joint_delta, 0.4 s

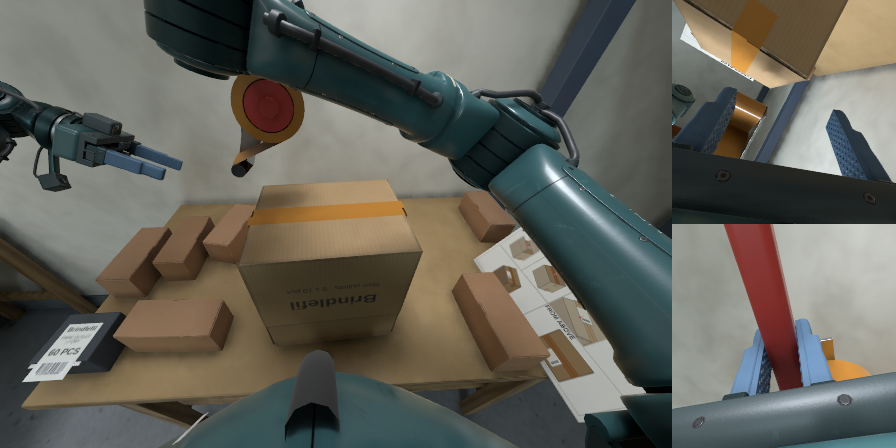R joints 99 0 -67 97 13 -94 -105, 528 90 604, 99 12 -3, 12 -99 -10, 22. L joints 76 58 -53 72 -48 91 133, 517 281 407, 5 -86 -50, 93 22 -28, 80. Torso joints 485. Base. Head -4 41. Camera 114 -6 601, 75 -5 -66, -7 -100 0

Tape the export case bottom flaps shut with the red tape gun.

R429513636433451491734478 L500501500501500500500500 B500500500
